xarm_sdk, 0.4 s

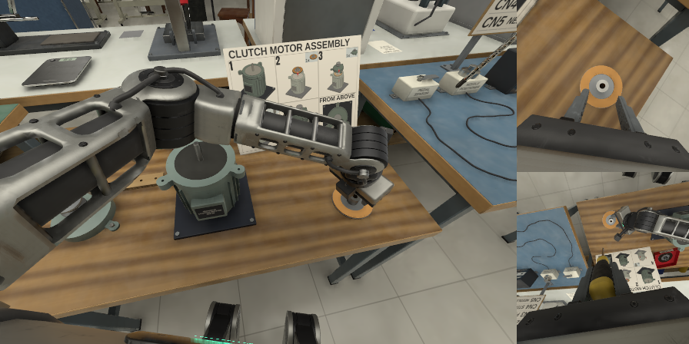R 393 -259 473, 29 3 -96, -36 93 -9, 29. L 411 -193 76, 28 -32 -90, -76 -65 0, 50. Base. Head 6 51. Camera 116 8 485, 63 7 -78, 11 -99 0
right.set_servo_cartesian([393.4, -258.7, 473.5, -174.9, 16.4, -157.1])
right.set_gripper_position(223)
left.set_servo_cartesian([411.5, -193.0, 76.3, -179.7, -25.3, -49.4])
left.set_gripper_position(383)
base.move(0.0, 0.0, 0.0)
head.move(6.2, 50.9)

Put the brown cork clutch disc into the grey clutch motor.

right.set_servo_cartesian([393.2, -258.8, 473.7, -174.9, 16.4, -157.2])
right.set_gripper_position(4)
left.set_servo_cartesian([413.4, -194.7, 71.0, -179.8, -25.7, -49.3])
base.move(0.0, 0.1, 0.0)
